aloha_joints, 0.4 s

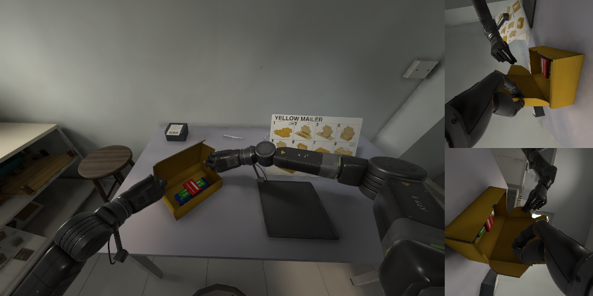R joints 77 54 -88 101 -32 22 39, 539 -91 155, 75 45 -48, -44 88 14, 0, tips 15 42 124, 24 50 125, 7 51 125, -10 41 61, -21 40 55. L joints 18 38 -26 132 30 -47 -50, 478 117 155, 88 2 -48, -11 98 -14, 0, tips 15 -41 123, 21 -52 124, 8 -55 125, -10 -43 56, -22 -41 51. Torso joints 244. Base. Head -15 36. Camera 119 -22 592, 73 -20 -65, -25 -97 2
[0.321, 0.655, -0.461, 2.296, 0.521, -0.821, -0.871, 0.00, 0.015, -0.041, 0.123, 0.021, -0.052, 0.124, 0.008, -0.055, 0.125, -0.010, -0.043, 0.056, -0.022, -0.041, 0.051, 1.341, 0.946, -1.544, 1.762, -0.565, 0.385, 0.682, 0.00, 0.015, 0.042, 0.124, 0.024, 0.050, 0.125, 0.007, 0.051, 0.125, -0.010, 0.041, 0.061, -0.021, 0.040, 0.055, 0.244, 0.000, 0.000, 0.000, -0.254, 0.621]

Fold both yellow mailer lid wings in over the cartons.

[0.327, 0.679, -0.507, 2.236, 0.577, -0.687, -0.947, 0.00, 0.021, -0.070, 0.108, 0.020, -0.036, 0.117, 0.005, -0.039, 0.115, -0.011, -0.042, 0.056, -0.022, -0.041, 0.051, 1.275, 0.972, -1.534, 1.852, -0.579, 0.236, 0.664, 0.00, 0.015, 0.045, 0.123, 0.023, 0.048, 0.124, 0.006, 0.048, 0.124, -0.010, 0.041, 0.060, -0.021, 0.040, 0.055, 0.244, 0.000, 0.000, 0.000, -0.254, 0.621]
